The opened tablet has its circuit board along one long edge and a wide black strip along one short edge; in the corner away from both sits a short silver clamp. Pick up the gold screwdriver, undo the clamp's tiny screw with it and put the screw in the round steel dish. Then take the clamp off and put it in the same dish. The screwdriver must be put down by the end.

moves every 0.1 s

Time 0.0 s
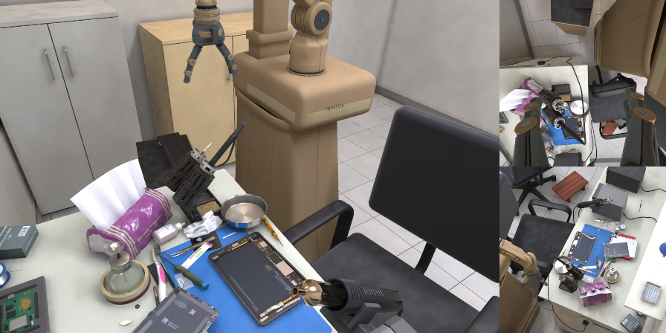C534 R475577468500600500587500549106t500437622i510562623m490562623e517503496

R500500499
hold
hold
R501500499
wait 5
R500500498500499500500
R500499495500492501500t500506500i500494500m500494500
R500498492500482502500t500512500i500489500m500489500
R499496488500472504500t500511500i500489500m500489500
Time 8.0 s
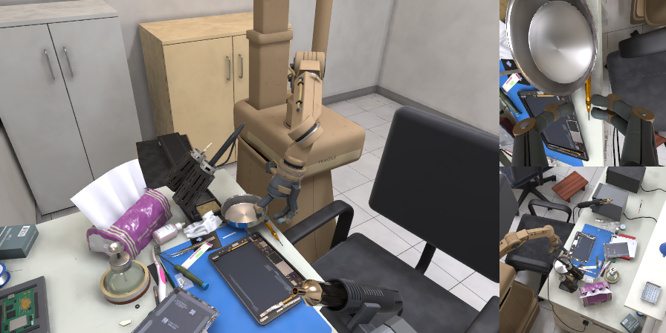C534 R512643403471594485586533540019t500483608i510516609m490516609e535571462

R499511502
R500506501
R500502500
hold
hold
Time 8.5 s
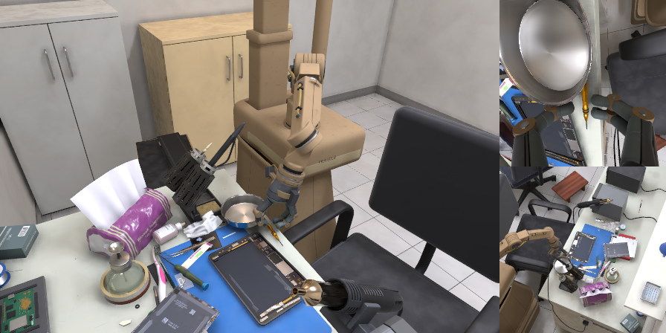C534 R512646404471594485586533540019t500483608i510516609m490516609e535572461

R500502500
R500503499
R500502499
hold
hold
R500502500
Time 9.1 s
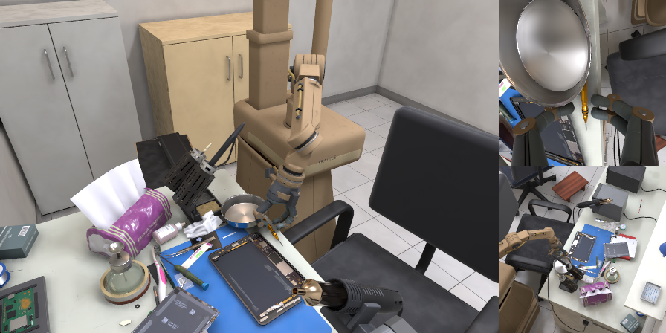C534 R512647404471594485586533540019t500483608i510516609m490516609e535573461

R500503500
hold
hold
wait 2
R500502500
R500503500
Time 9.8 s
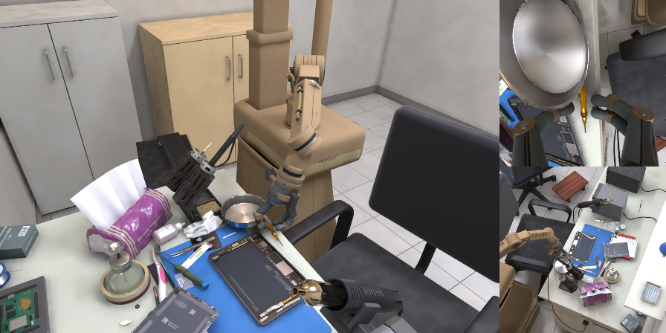C534 R512648404471594485586533540019t500483608i510516609m490516609e535573461

hold
hold
R500502499
R500503499
Ri500501501m500501501
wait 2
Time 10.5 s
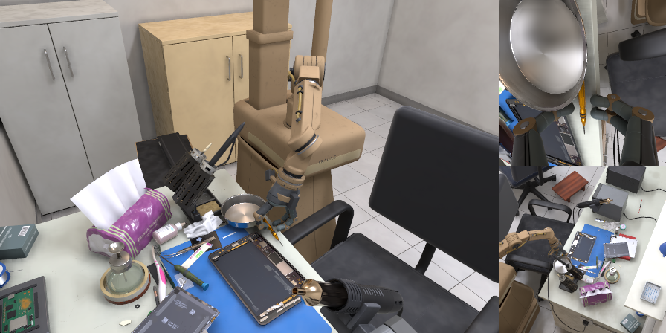C534 R512648404471594485586533540019t500483608i510516608m490516608e535573461

R500501497t500505500i500496501m500496501
R500500495
Rm500496500
R500501499t500503500i500495500m500495500
R500502499t500503500i500495500m500495500
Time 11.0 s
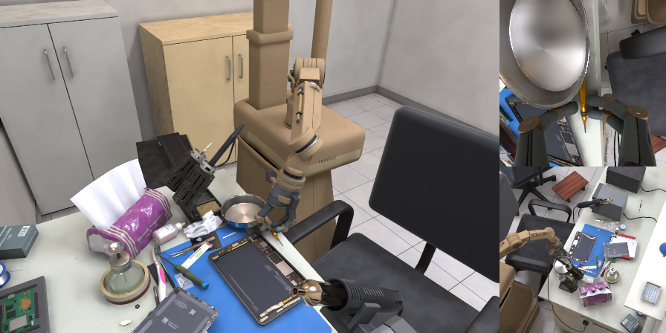C534 R512648403471594485586533540008t500488608i510510609m490511609e535575460

Rt500503500
Rt500504500i500496500m500496500
Rt500502500i500500501m500495500
Rt500500499i500499500m500499500
Rt500502498i500498499m500498499
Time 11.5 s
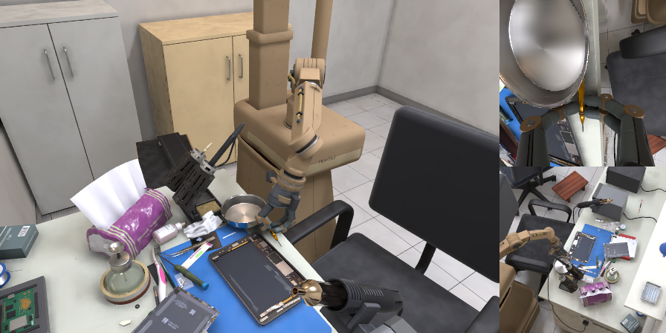C534 R512648403471594485586533540004t500489609i510508609m490507610e535575460

Rt500504496i500497497m500497497
Rt500505497i500496498
Rt500506497m500496498
hold
hold
R503501497
